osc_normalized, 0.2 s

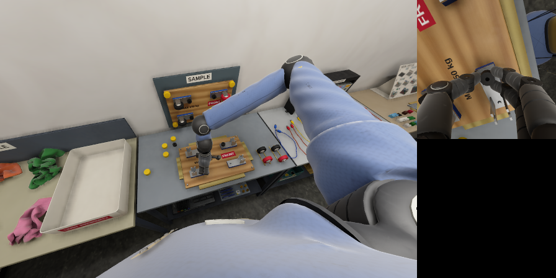R 510 -86 63, 0 0 -100, -92 39 0, 16, tips 0 -21 176, 15 17 178, -15 18 177. Camera 130 -21 858, 60 -13 -79, -22 -98 0

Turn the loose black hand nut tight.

[0.000, -0.002, -0.001, 0.010, -0.014, -0.585, 0.98, 0.000, 0.000, 0.000, 0.000, 0.000, 0.000, 0.000, 0.000, 0.000]
